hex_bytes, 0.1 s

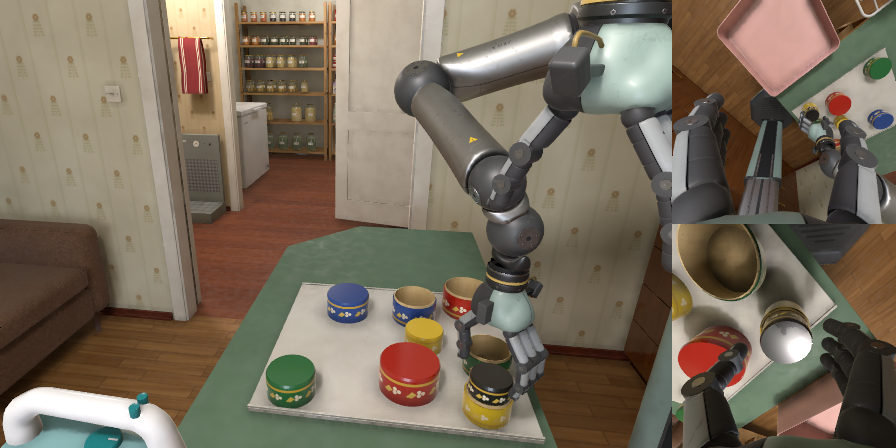R 253 463 577, -2 100 -3, 63 -1 -77, 87, tips 0 -53 145, 23 52 147, 0 52 147, -23 52 147. L 206 123 345, 0 100 0, -63 0 78, 126, tips 0 76 145, 23 -74 147, 0 -74 147, -23 -74 147. Base. Camera 564, 0 36 93, 100 0 0

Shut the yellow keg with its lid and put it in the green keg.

8497307C48008008004808008008008008008008008008008008008008037FB801800800800000800800800800800800800800800800800800800800800
